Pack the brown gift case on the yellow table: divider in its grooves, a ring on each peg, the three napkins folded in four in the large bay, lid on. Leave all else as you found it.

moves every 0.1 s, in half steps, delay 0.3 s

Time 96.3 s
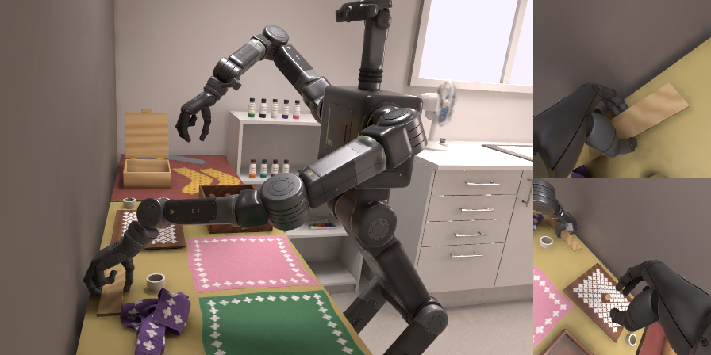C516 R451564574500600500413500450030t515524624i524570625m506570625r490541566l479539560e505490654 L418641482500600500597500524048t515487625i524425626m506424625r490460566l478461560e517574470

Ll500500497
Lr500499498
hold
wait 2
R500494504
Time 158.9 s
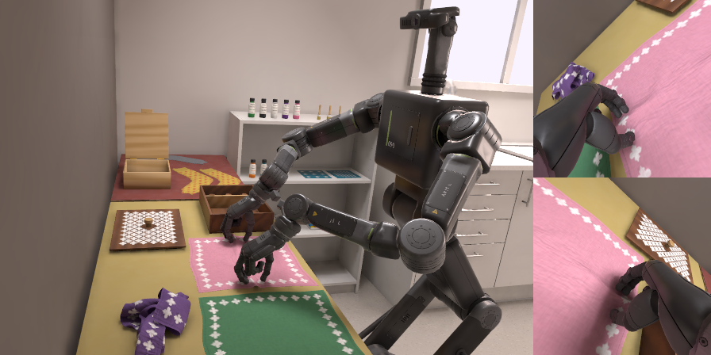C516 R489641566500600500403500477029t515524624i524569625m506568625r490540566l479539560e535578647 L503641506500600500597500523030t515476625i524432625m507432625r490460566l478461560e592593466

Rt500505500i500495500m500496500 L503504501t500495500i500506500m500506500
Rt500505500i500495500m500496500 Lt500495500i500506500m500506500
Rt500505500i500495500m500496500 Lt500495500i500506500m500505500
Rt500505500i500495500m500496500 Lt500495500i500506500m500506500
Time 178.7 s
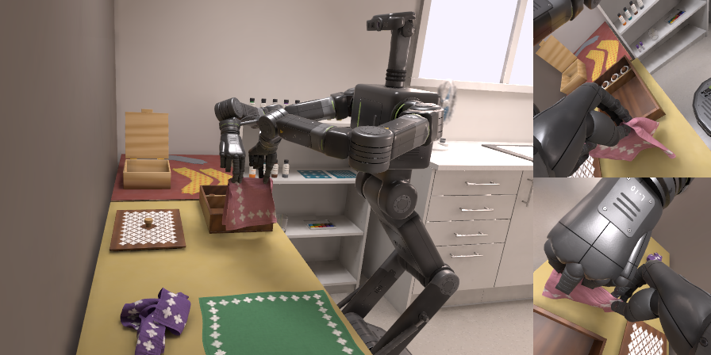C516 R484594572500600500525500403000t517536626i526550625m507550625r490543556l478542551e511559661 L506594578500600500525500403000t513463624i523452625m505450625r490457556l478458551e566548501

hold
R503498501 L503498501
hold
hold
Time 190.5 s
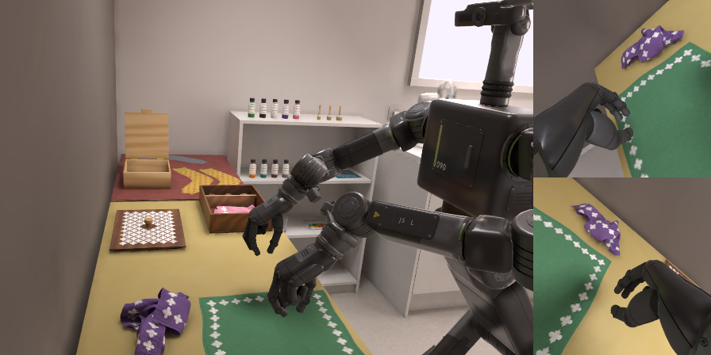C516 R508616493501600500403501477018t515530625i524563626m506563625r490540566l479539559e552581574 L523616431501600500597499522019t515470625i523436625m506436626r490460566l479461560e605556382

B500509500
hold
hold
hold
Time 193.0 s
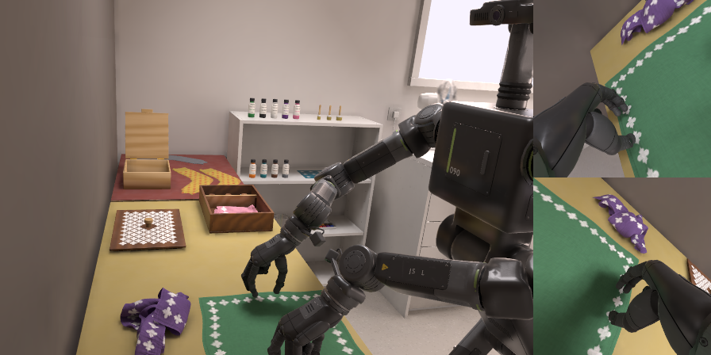C516 R511638484501600500403501477039t515520625i524574626m506574625r490540566l479539559e559590566 L525638422501600500597499523040t515480625i523426625m506426626r490460566l479461560e607566378

hold
Ri500501500 L503504501500500500500m501499500
L501504502
Rt500500499 Lt501500499i501499500
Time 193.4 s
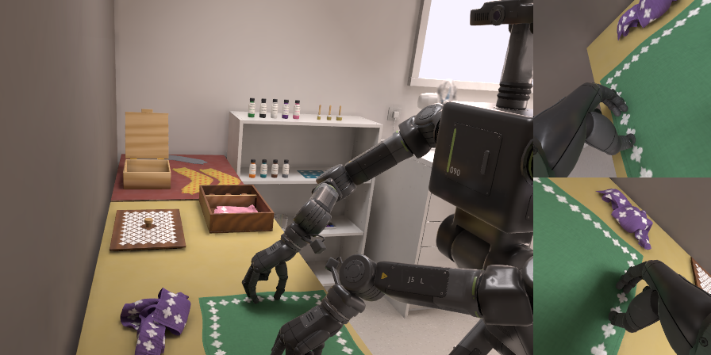C516 R511641484500600500403500476039t515520625i524573626m506574625r490540566l479539559e560591566 L526641422500600500597500523039t515480625i523426625m506426625r490460566l479461560e607568379

Lm500499500
Rt500505500i500495500m500495500 Lt501494500i500504500m500504500
Lt500496500
Ri500495500m500496500 Lt500496500i500504500m500504500
Rt500504500i500495500m500495500 Lt500496500i500504500m500504500
Rt500505500i500495500 Li500504500m500504500
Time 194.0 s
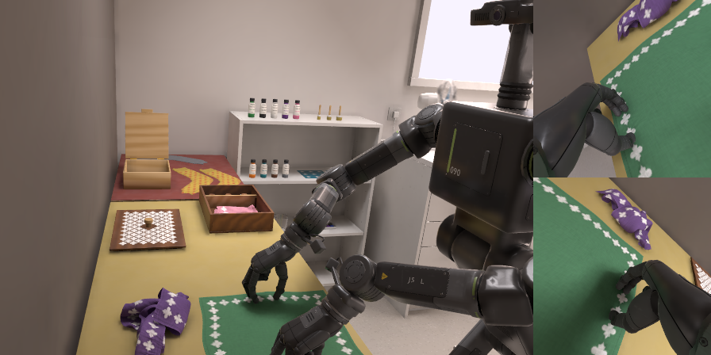C516 R511641484500600500403500476033t515522624i524570625m506570625r490540566l479539559e560591566 L525641422500600500597500523034t515477624i524429625m507429625r490460566l479461560e607568379

Rt500505500i500495500m500495500 Lt500496500i500504500m500504500
Rt500505500i500495500m500495500 Lt500496500i500504500m500504500
Rt500505500i500495500m500495500 Lt500496500i500504500m500504500
Rt500505500i500495500m500495500 Lt500496500i500504500m500504500
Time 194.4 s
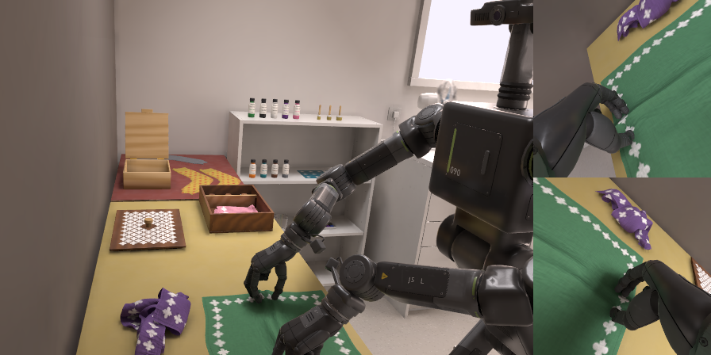C516 R511641484500600500403500476023t515527625i524564625m506565625r490540566l479539559e560591566 L525641423500600500597500523026t515474624i524433625m507434625r490460566l479461560e607568379

Rt500506500i500495500m500495500 Lt500495500i500504500m500504500
Rt500506500i500495500m500495500 Lt500495500i500504500m500505500
Rt500506500i500495500m500495500 Lt500495500i500504500m500505500
Rt500506500i500494500m500495500 Lt500495500i500504500m500505500
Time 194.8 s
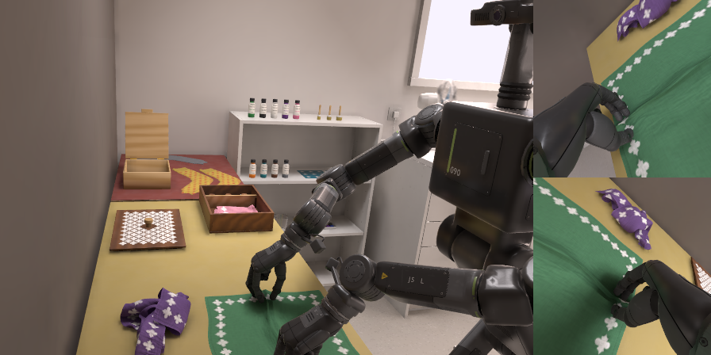C516 R511641484501600500403500476012t515532625i524558626m506559625r490540566l479539559e560591566 L525641423500600500597500523017t515471625i524438625m507439625r490460566l479461560e607568379

Rt500507500i500494500m500495500 Lt500494500i500504500m500505500
Rt500507499i500494499m500495500 Lt500494499i500505500m500505500
Rt500504499i500494499m500494500 Lt500493499i500505500m500505500
Rt501508498i499496499m500497499 Lt500493500i500505500m500505500
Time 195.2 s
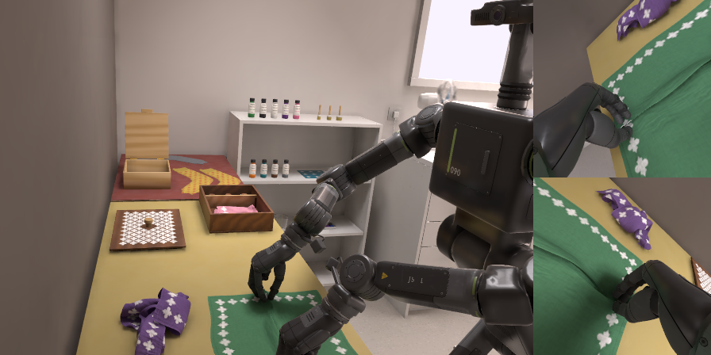C516 R511641484500600500403500476002t515536626i524552626m506553626r490540566l479539559e560591566 L526641423500600500597500523008t515466625i524443625m507445625r490460566l479461560e607568379

Rt501516496i498494498m499495497r500500498l500501499 Lt500498500i500506500m500506500
Rt502523492i497491496m499492495r500500497l501500497 Li500506499m499502499
Rt503525491i496490496m499490495r500500497l501501497 Lt501489497i499503499m499505498
Rr500500497 Lt501482495i498504498m499507496r500500498l500499498
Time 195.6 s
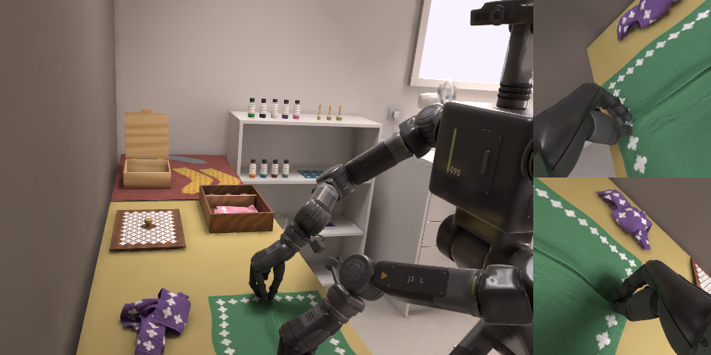C516 R511641484500600500403500476000t514536626i525550626m506551626r490540566l479539559e560591566 L525641423500600500597500523002t515465626i524448626m507448627r490460566l479461560e607568379

Rr500500497l500500498 Lt502476492i497506497m499510495r500500497l501500497
Rr500500497l500500498 Lt501479492m499511494r500500497l501500497
Rr500500497l500500498 Lr500500497l501500497
R499488503r500501497l500501498e492490502 L503490498i499505498r500500497
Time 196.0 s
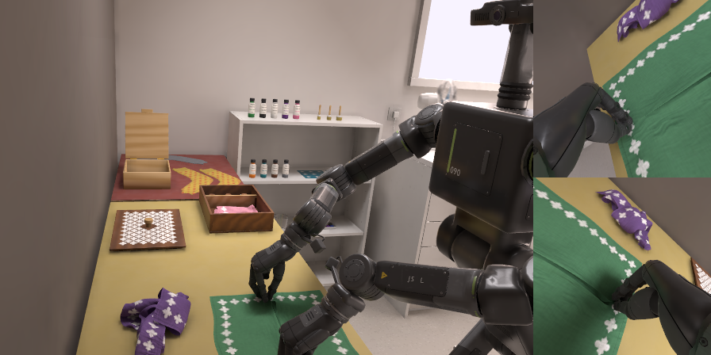C516 R511641484500600500403500476000t513539625i523549625m506551626r490540562l479540556e560591566 L525641423500600500597500523000t515460625i523454624m507449626r490460564l479461558e607568379

R497458502l500501498e483480503 L501460497r500500497l500500498
R486426499t504522492r500501498l500501498e475470501 L490428495500498500500r500500497l500500498
R475406497e471462494 L477406493t502480493l500500498
R466402495r499501498l500501499 L471402492r500499498l500499498
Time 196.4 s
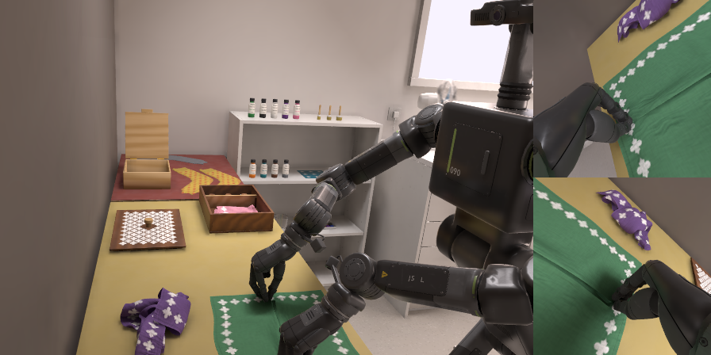C516 R510638484501600500403501476000t513539625i523549625m506552626r490541558l479541553e559589566 L525638423501600500597499523000t515460625i523454624m509449626r490460561l479461555e607567378

R464402491500498500500 L469402491m497511495r500499498e482450497
R464404491r500501499 L467404492500498500500t502479492i498506498l500499499e479452501
R464404491499498503500r500501499 L467402492r499499499l500499499e479454504
R465408493499498503500 L469408491e480460505
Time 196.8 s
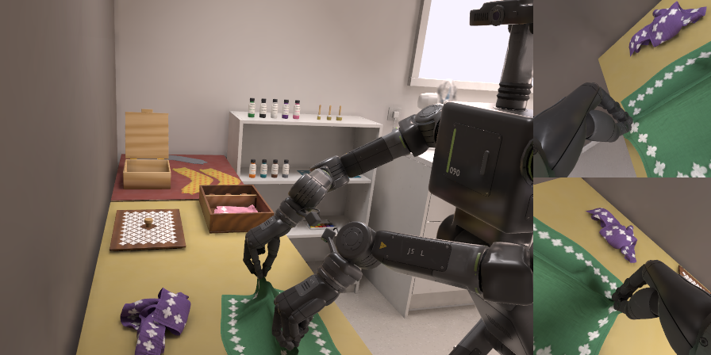C516 R505620483501600500403501476000t513539625i523549625m507552626r490542556l478542551e553582564 L520620421500600500597500524000t516460625i523454624m509449626r490459558l479460552e605559377

R468418494 L473418493498498501500r500499499l500499499e483464506
R477438497500498500500 L479438496m496512494r500499499
R490466499 L490466499r500499499
Lt502481493r500499499
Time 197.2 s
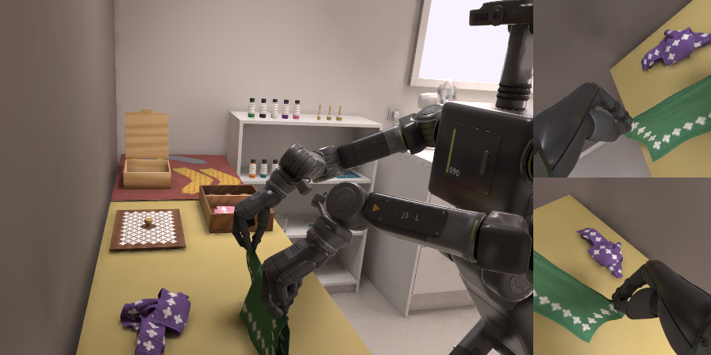C516 R497603481500600500403500475000t513539625i523549625m507552626r490543556l478542551e548573560 L514603419500600500597500525000t516460625i523453625m509449627r490458557l478459551e601550377

hold
Lt503483493
Lt501497499i500500499m503498499r500500501l500500501
Lr500501504l501501503
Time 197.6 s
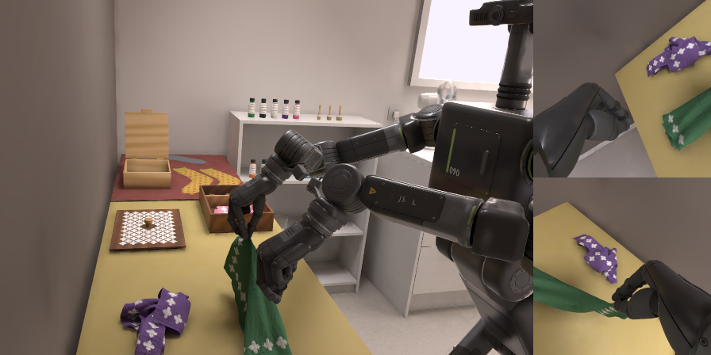C516 R496599480500600500403500474000t513539625i523549625m506552626r490543556l478542551e547571559 L512599419500600500597500525000t514456624i524452625m503453625r490457556l478458551e600548378

Lt501494498i499502499m502501498r500501505l501502504
R501498502 Lt501489496i498505498m500505497r500500501l501500501
Lt500496499i499503499m500502499r499499498l500499498
Lt500497499i499502499r500500499l500500499
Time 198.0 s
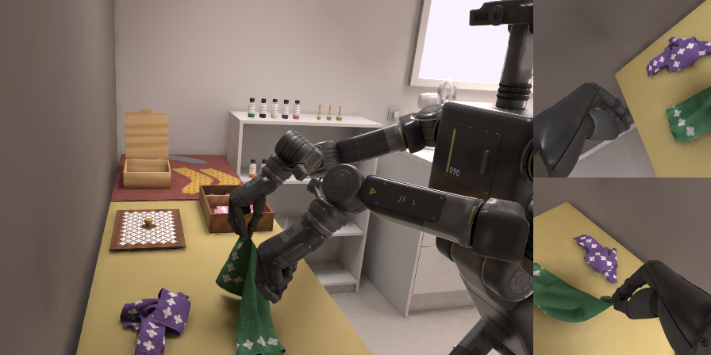C516 R496599480500600500403500474000t513539625i523549625m506552626r490543556l478542551e547571559 L512599419500600500597500525000t515456624i524449625m506449625r490458559l479460554e600548378

Lt501498499m500501500r500501502l500501502
Lr500501503
Ll500500502
Lr500500501
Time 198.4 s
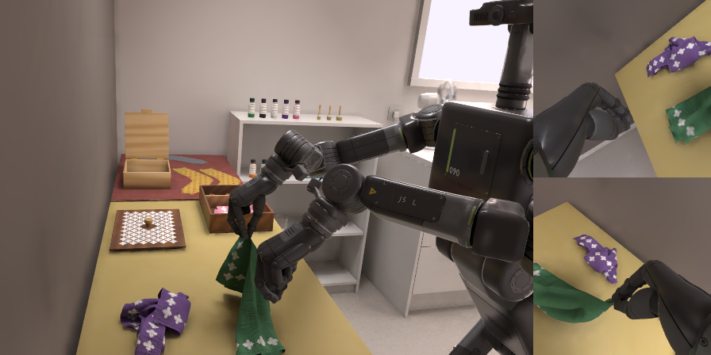C516 R496599480500600500403500474000t513539625i523549625m506552626r490543556l478542551e547571559 L512599419500600500597500525000t515456624i524449625m506449626r490458559l478460553e600548378

Lm499501499
Li500502500l501500500
hold
Lt500497498
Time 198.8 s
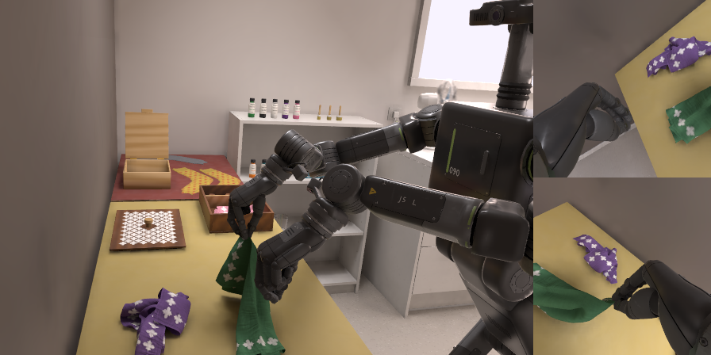C516 R496599480500600500403500474000t513539625i523549625m506552626r490543556l478542551e547571559 L512599419500600500597500526000t515457624i524449625m506449626r490459561l478460555e600548378

hold
Li499502499
Lm500502499
hold
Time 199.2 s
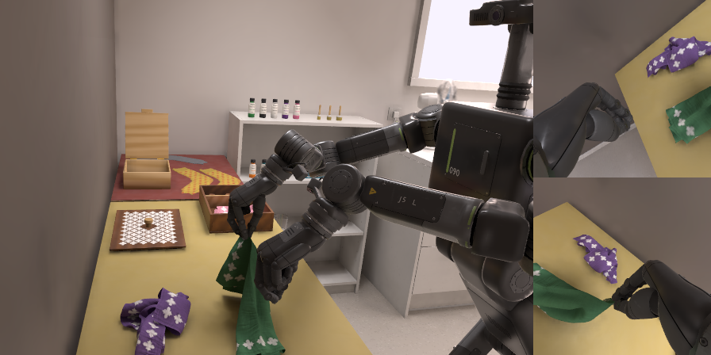C516 R496599480500600500403500474000t513539625i523549625m506552626r490543556l478542551e547571559 L512599419500600500597500526000t515457623i524449626m505449625r490459561l479460555e600548378

L499510514500498500500t501499500i500499500m500499500
L496532533500496500500t501508501i501491501m501490501r500500502l500500502
L495554550502494499500t500518501i501484501m501484501r500502503
L492566559500494500500t500519500i501482500m501483500r500502503l500500503
L491568562500492500500i499488499m500489500r500500502
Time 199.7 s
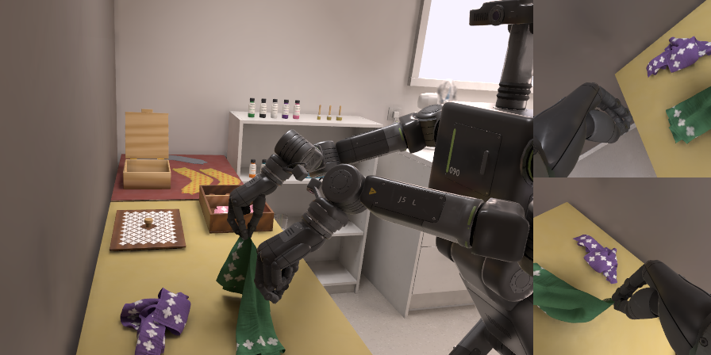C516 R496599480500600500403500474000t513539625i523549625m506552626r490543556l478542551e547571559 L512600420500600500596500526000t515457624i524448626m505449625r490459561l479460555e599550379

L492570564499492498500t500505500i499495499r500500502e462536549
L494570555500492500500r500499501l500501501e469532545
L495574545500494500500r500500501e477538542
L496572528e488540533
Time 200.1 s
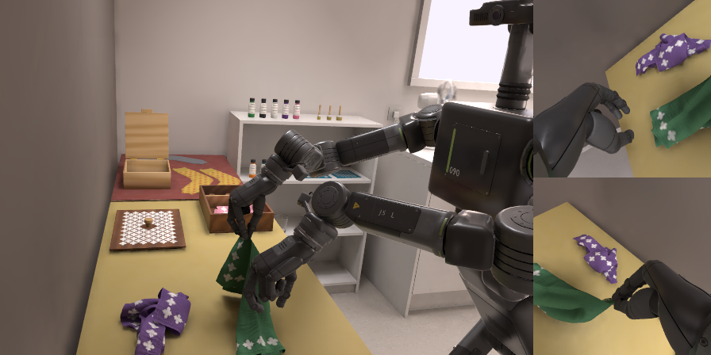C516 R496599480500600500403500474000t513539625i523549625m506552626r490543556l478542551e547571559 L510613431500600500595500531031t515476624i524430626m506430626r490460565l479460558e592557387

L501572513
L502552503
L503524501
hold
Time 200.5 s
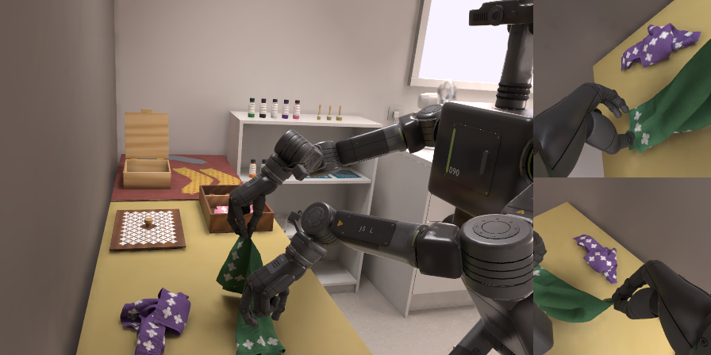C516 R496599481500600500403500474000t513539625i523549625m506552626r490543556l478542551e547571559 L508628439501600500594499534033t515477624i524430625m506430626r490460566l478461559e589565394

hold
hold
hold
L501496497
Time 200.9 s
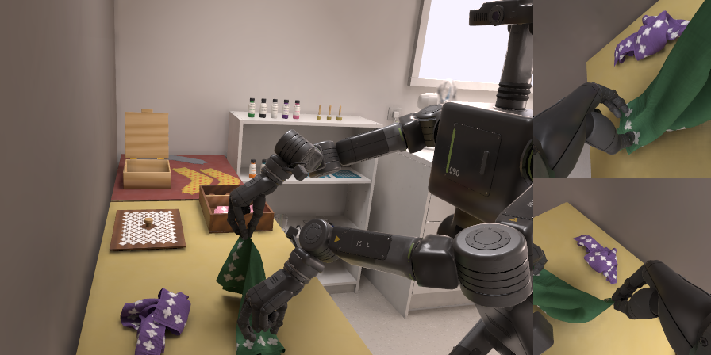C516 R496599481500600500403500474000t513539625i523549625m506552626r490543556l478542551e547571559 L509633439501600500594499534033t515477624i524430625m506430626r490460566l478461559e589566395

hold
hold
hold
L503514501
L503530501
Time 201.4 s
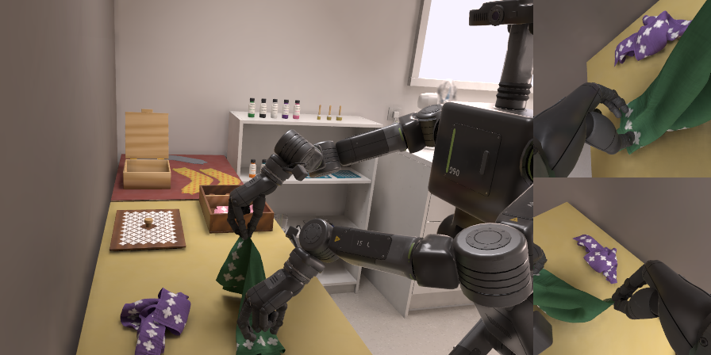C516 R496599481500600500403500474000t513539625i523549625m506552626r490543556l478542551e547571559 L509633439501600500594499534033t515477624i524430625m506430626r490460566l478461559e589566395

L503542501
L503536501
L502522499
hold
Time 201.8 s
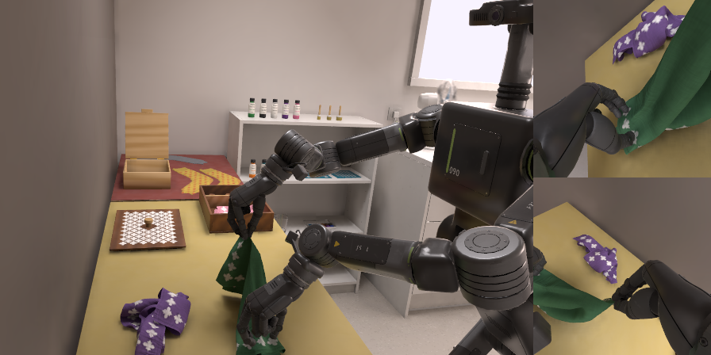C516 R496599481500600500403500474000t513539625i523549625m506552626r490543556l478542551e547571559 L509638439501600500594499534033t515477624i524430625m506430626r490460566l478461559e589569396

hold
hold
Lm501499500
hold
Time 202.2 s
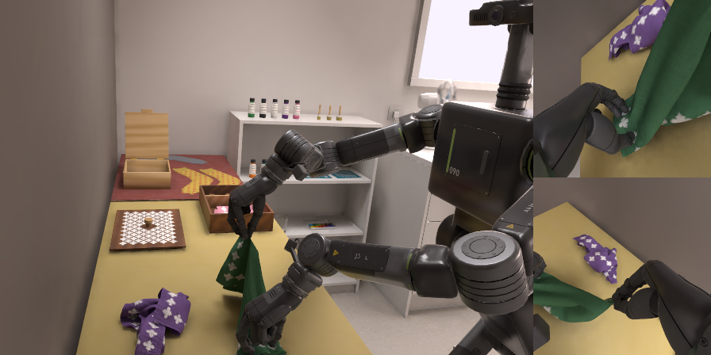C516 R496599481500600500403500474000t513539625i523549625m506552626r490543556l478542551e547571559 L508641439500600500594499534032t515477624i524430625m506430625r490460566l478461559e590570397

Lt500495500i500505500m500505500
hold
Lt500495500i500505500m500505500
Lt500496500i500505500m500505500
Lt500496500i500505500m500505500
Lt500496500i500505500m500505500
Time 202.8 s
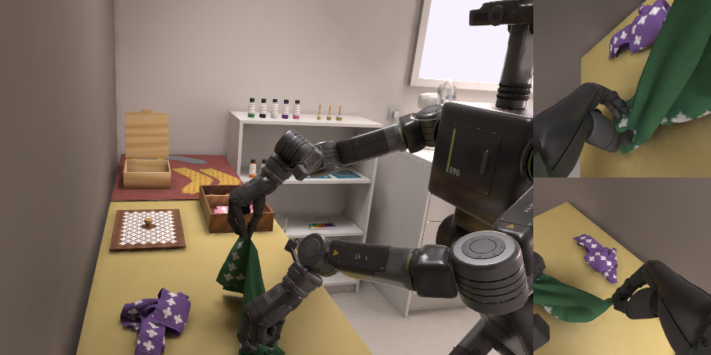C516 R496599481500600500403500474000t513539625i523549625m506552626r490543556l478542551e547571559 L509641439501600500594499534023t515473624i524435625m506435625r490460566l478461559e590570397

Lt500496500i499505500m500505500
Lt500495500i499506500m500505500
Lt500494500i500506500m500505500
Lt500494500i500506500m500505500
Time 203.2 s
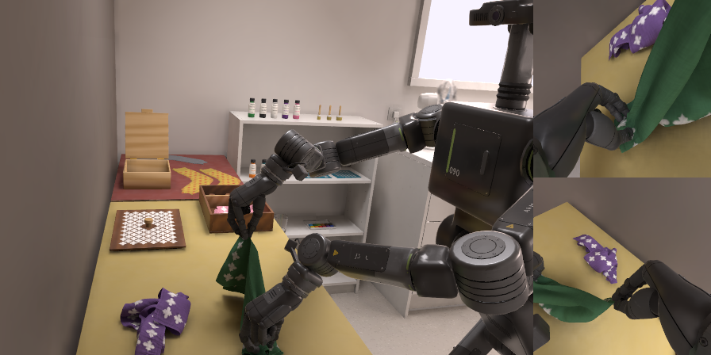C516 R496599481500600500403500474000t513539625i523549625m506552626r490543556l478542551e547571559 L508641439501600500594499534014t515469625i524440626m506441625r490460566l478461559e590570397

Lt500493499i500507499m500505500
Lt500492499i500508499m500506500
Lt500496499i499507498m500506499
Lt500496499i499505499m500504499
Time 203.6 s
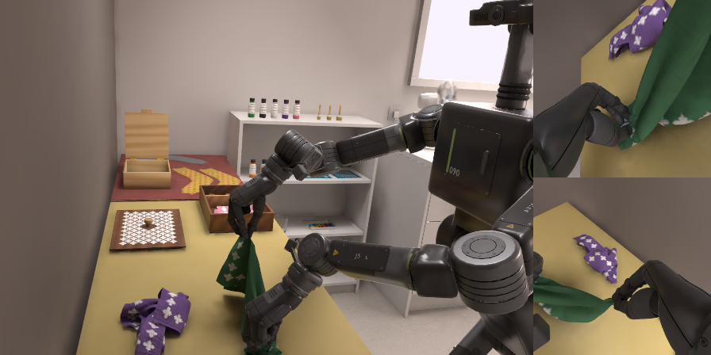C516 R496599481500600500403500474000t513539625i523549625m506552626r490543556l478542551e547571559 L509641439501600500594499534005t515466625i524446626m506446626r490460566l478461559e590570397

Lt501489496i498505498m499505497r500500499
Lt502482494i497508497m499507496r500500497l501500497
Lt502477492i497510496m499509495
Li497510496r500500497
Lr500500497l501500498
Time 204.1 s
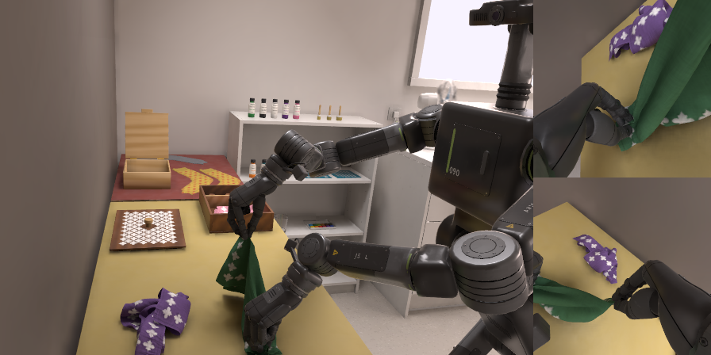C516 R496599481500600500403500474000t513539625i523549625m506552626r490543556l478542551e547571559 L508640439501600500594499534001t515465625i525449626m507449626r490460565l478461559e590570396

Lr500500497l501500498
L503486501r500500497l500500498
L503458501r500500497l500500498e496476490
L503430498l500500498e496462482
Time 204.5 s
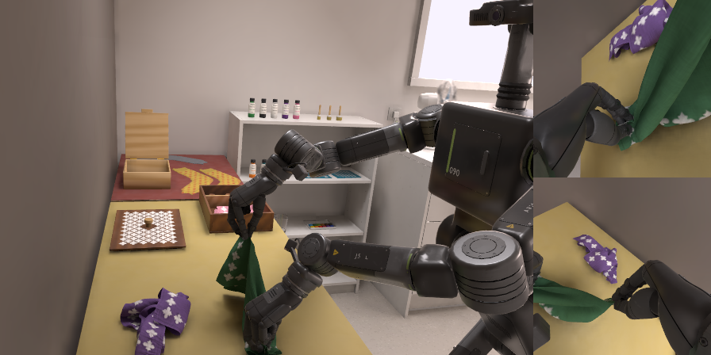C516 R496599481500600500403500474000t513539625i523549625m506552626r490543556l478542551e547571559 L508640439501600500594499534000t515464625i525449626m507448626r491460561l479461556e590570396

L503414493r499499498l500499498e498456478
L507416484500502500500e506458471
L506418468500504500500l500499499
L508424455500506500500r500499499l500499499
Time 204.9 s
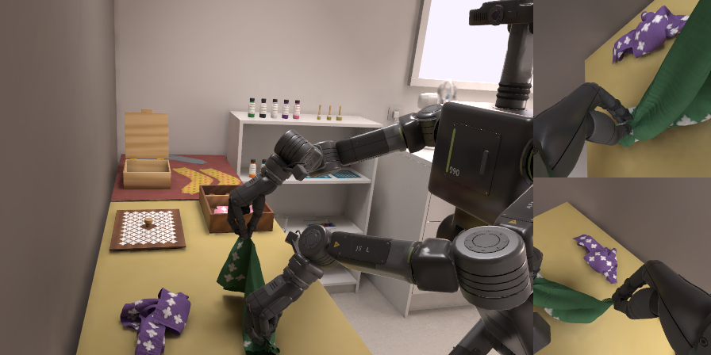C516 R496599481500600500403500474000t513539625i523549625m506552626r490543556l478542551e547571559 L509632438500600500594499534000t515464625i525449626m507448626r491461558l479461553e589565393

L509426450500506500500
L511426449500506500500r500498499l500499499
L511426449500506500500
L509430450500508500500
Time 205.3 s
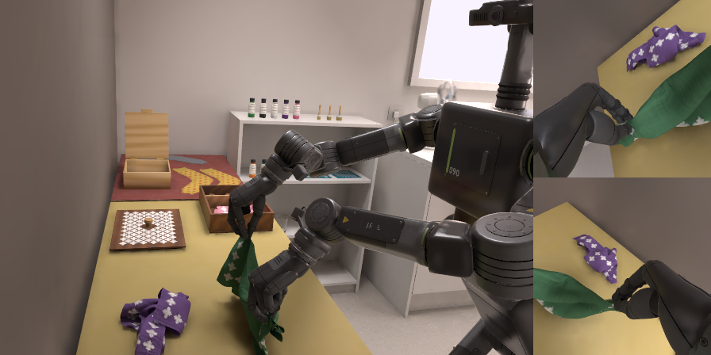C516 R496599481500600500403500474000t513539625i523549625m506552626r490543556l478542551e547571559 L510617432500600500595500531000t515464625i525449626m507448626r490459557l478459552e593557386

L511438456r500499499e526462470
L508454467500504500500
L504474484
hold
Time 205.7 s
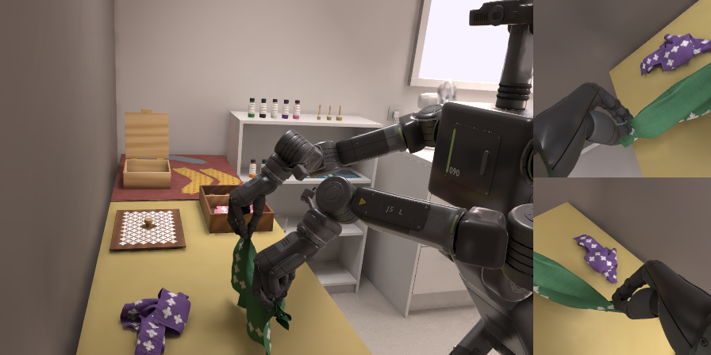C516 R496599480500600500403500474000t513539625i523549625m506552626r490543556l478542551e547571559 L512603422500600500596500527000t515464625i525449626m507448626r490458556l478458551e599550379

hold
hold
L503498501
hold
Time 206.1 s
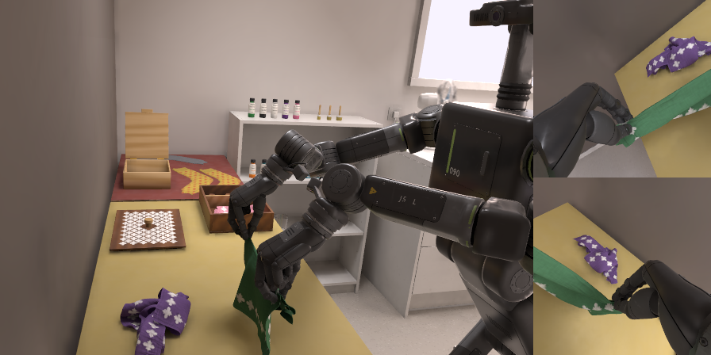C516 R496599480500600500403500474000t513539625i523549625m506552626r490543556l478542551e547571559 L512599419500600500597500526000t515464625i525449626m507448626r490457556l478458551e600548378

hold
hold
hold
hold
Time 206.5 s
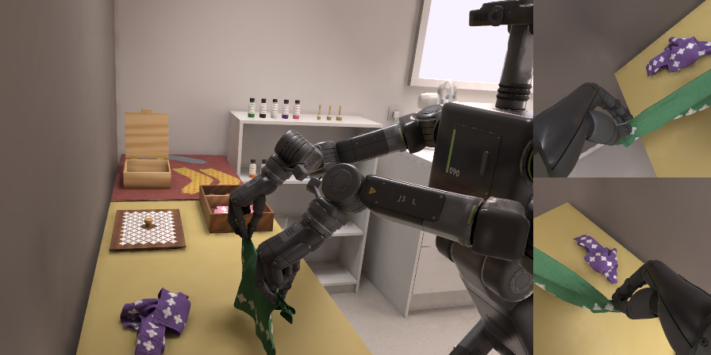C516 R496599480500600500403500474000t513539625i523549625m506552626r490543556l478542551e547571559 L512599419500600500597500526000t515464625i525449626m507448626r490457556l478458551e600548378

hold
hold
hold
hold
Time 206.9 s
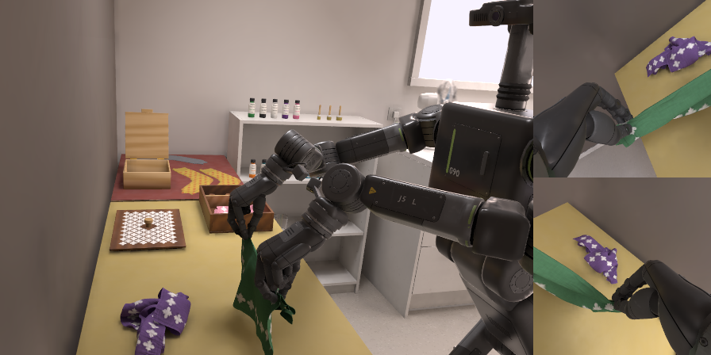C516 R496599480500600500403500474000t513539625i523549625m506552626r490543556l478542551e547571559 L512599419500600500597500526000t515464625i525449626m507448626r490457556l478458551e600548378

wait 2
B500499500
B501494500
B502484500
B504471500
B505458500
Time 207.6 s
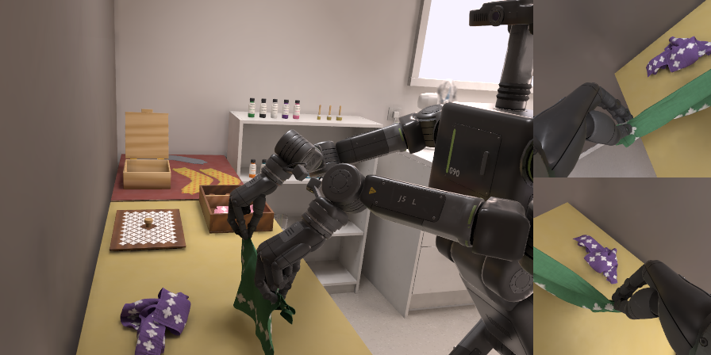C516 R496599480500600500403500474000t513539625i523549625m506552626r490543556l478542551e547571560 L512599419500600501597500526000t515464625i525449626m507448626r490457556l478458551e600548378

B506449500
B507441500
B508436500
B508434500
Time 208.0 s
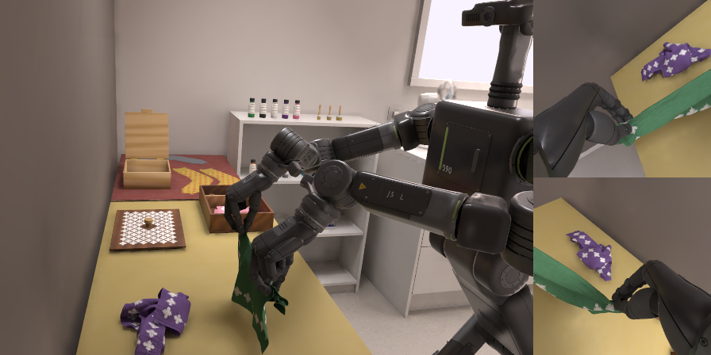C516 R491599492500600500403500474000t513539625i523549625m506552626r490543556l478542551e541571575 L507599431500600501597500526000t515464625i525449626m507448626r490457556l478458551e594548393

B509434500
B508436500
B508441499
B506448499
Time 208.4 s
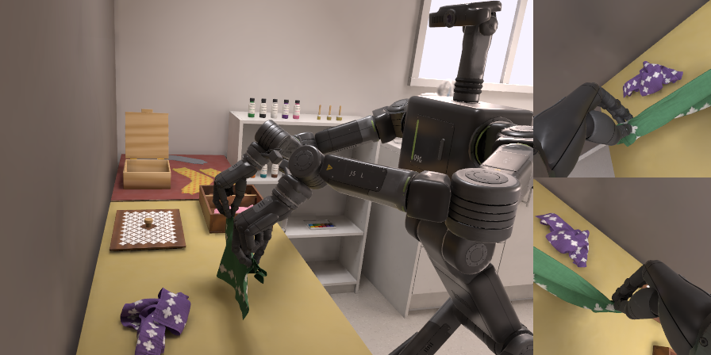C516 R481599517500600500403500474000t513539625i523549625m506552626r490543556l478542551e531571599 L497599456500600500597500526000t515464625i525449626m507448626r490457556l478458551e584548418

B506457500
B504468500
B503480500
B501492500
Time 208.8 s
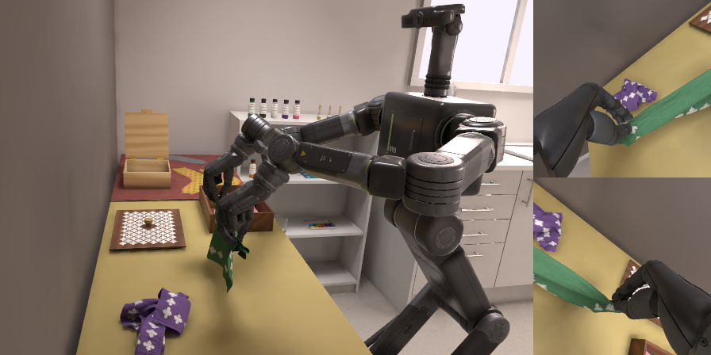C516 R472599540500600499403500474000t513539625i523549625m506552626r490543556l478542551e523571620 L488599479500600500597500526000t515464625i525449626m507448626r490457556l478458551e576548438

hold
hold
hold
hold
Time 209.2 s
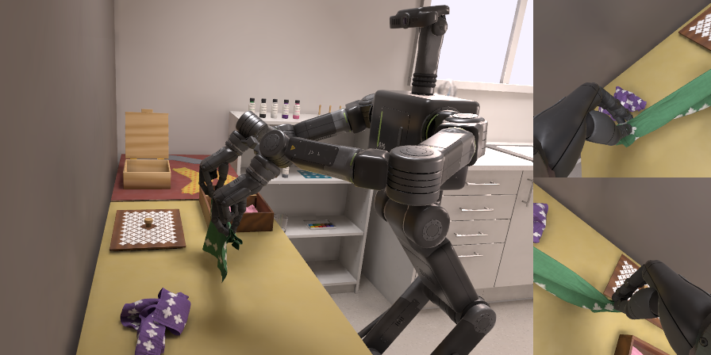C516 R469599546500600499403500474000t513539625i523549625m506552626r490543556l478542551e521571624 L486599485500600500597500526000t515464625i525449626m507448626r490457556l478458551e574548443

hold
hold
hold
hold
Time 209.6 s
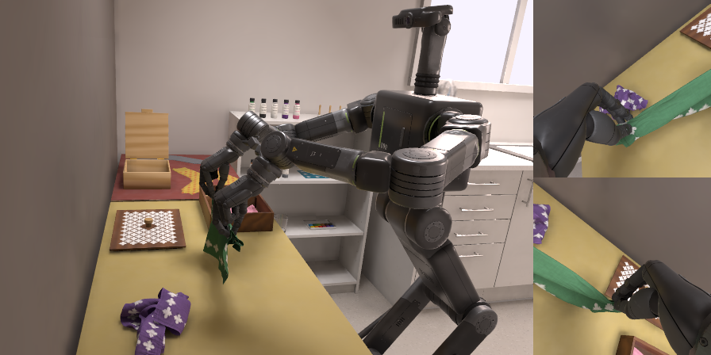C516 R470599545500600500403500474000t513539625i523549625m506552626r490543556l478542551e521571624 L486599484500600500597500526000t515464625i525449626m507448626r490457556l478458551e574548443

R503498501 L503498501
hold
hold
hold
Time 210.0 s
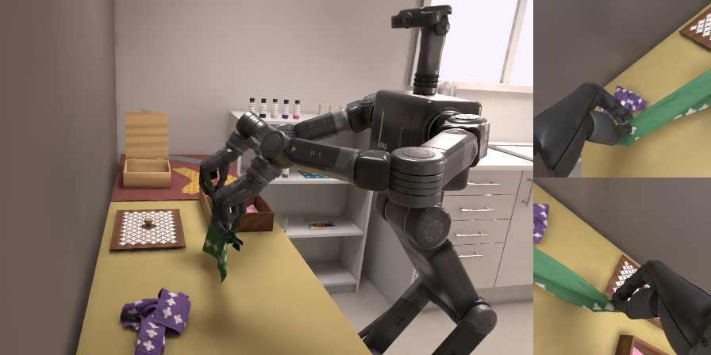C516 R470599546500600500403500474000t513539625i523549625m506552626r490543556l478542551e521571624 L486599484500600500597500526000t515464625i525449626m507448626r490457556l478458551e574548443

hold
R505478501496498509500 L503496501501504506500
R511454503491494520500 L504494502501510513500
R515426502482490532500 L508490505501516521500
R522410501478486541500 L509488511501520528500
